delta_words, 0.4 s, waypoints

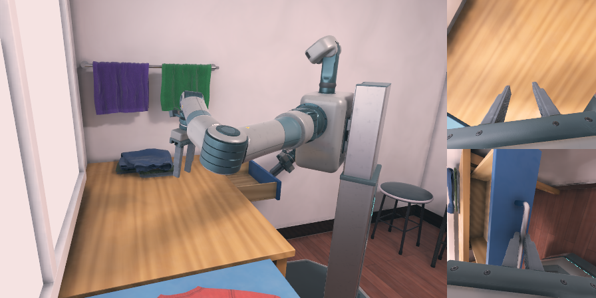R 288 665 1680, -75 60 -27, 57 80 20, 12. L -140 386 1018, -15 98 10, 52 0 85, 52. Base. Camera 1335, 1 28 96, 100 -3 0

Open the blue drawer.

R right 17 down 1 away 9 tipnear 1 cw 1 tipright 1 close 11 L right 0 tipnear 1 B500500500
